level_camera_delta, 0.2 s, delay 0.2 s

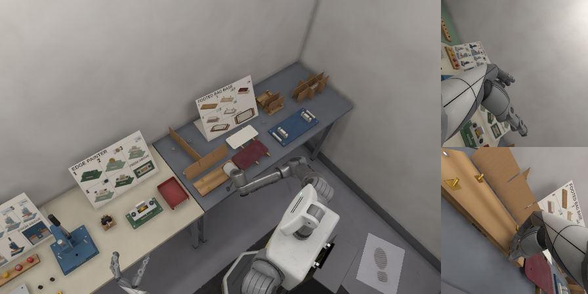R 135 1705 918, 24 93 27, -63 -6 77, 0, tips 19 46 122, 20 57 124, 7 48 72, -11 45 64. L -284 1247 306, 5 -17 98, 100 -2 -6, 104, tips 9 10 133, 25 -112 135, 7 -113 135, -11 -113 131. Base. Camera 1735, 4 84 54, 100 -4 0

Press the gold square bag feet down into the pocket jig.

R501500502497500505500t500504499i501494497m500500499r500501499 L500500500500500500500 B500500500
